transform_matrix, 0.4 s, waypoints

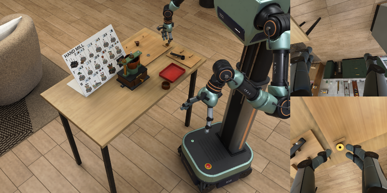R 143 -632 67, 0 1 -100, 7 -100 -1, 36, tips 0 -27 145, 12 26 147, -12 26 147. L 469 332 411, 44 8 -89, -18 98 0, 126, tips 0 75 145, 12 -74 147, -12 -74 147. Base. Camera 937 993 1382, -24 -64 -73, -93 37 -2
right matrix: 0.998 0.068 0.000 0.143 0.068 -0.998 0.007 -0.632 0.000 -0.007 -1.000 0.067; gripper: 0.036; thumb: 0.000 -0.027 0.145; index: 0.012 0.026 0.147; middle: -0.012 0.026 0.147
left matrix: -0.879 -0.177 0.443 0.469 -0.156 0.984 0.083 0.332 -0.450 0.004 -0.893 0.411; gripper: 0.126; thumb: 0.000 0.075 0.145; index: 0.012 -0.074 0.147; middle: -0.012 -0.074 0.147
base: 0.000 0.000 0.000

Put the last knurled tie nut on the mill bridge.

right matrix: 0.997 0.081 0.001 0.140 0.081 -0.997 0.002 -0.634 0.002 -0.002 -1.000 0.042
left matrix: -0.880 -0.177 0.442 0.469 -0.156 0.984 0.082 0.332 -0.449 0.003 -0.893 0.411
